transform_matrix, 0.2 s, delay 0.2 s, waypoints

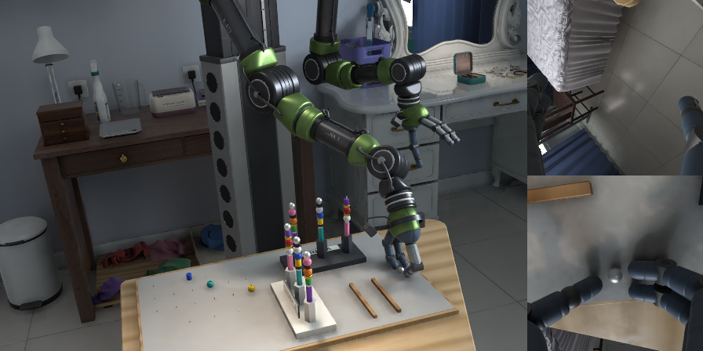R 653 -149 13, 1 0 -100, -92 39 -1, 23, tips 0 -20 129, 12 20 131, -12 19 130. L 438 224 136, 66 0 -76, -75 6 -65, 126, tips 0 75 145, 12 -74 147, -12 -74 147. Base. Camera 1346 -957 670, -77 52 -37, 59 81 -9
right matrix: -0.393 -0.919 0.008 0.653 -0.919 0.393 0.002 -0.149 -0.005 -0.007 -1.000 0.013; gripper: 0.023; thumb: 0.000 -0.020 0.129; index: 0.012 0.020 0.131; middle: -0.012 0.019 0.130
left matrix: -0.044 -0.754 0.655 0.438 -0.998 0.056 -0.004 0.224 -0.033 -0.654 -0.755 0.136; gripper: 0.126; thumb: 0.000 0.075 0.145; index: 0.012 -0.074 0.147; middle: -0.012 -0.074 0.147
base: 0.000 0.000 0.000

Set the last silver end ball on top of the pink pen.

right matrix: -0.401 -0.916 0.000 0.652 -0.916 0.401 -0.001 -0.148 0.001 0.000 -1.000 0.012; gripper: 0.013; thumb: 0.000 -0.015 0.129; index: 0.012 0.015 0.131; middle: -0.012 0.014 0.130
left matrix: -0.045 -0.755 0.655 0.437 -0.999 0.053 -0.007 0.224 -0.029 -0.654 -0.756 0.136
base: 0.000 0.000 0.001
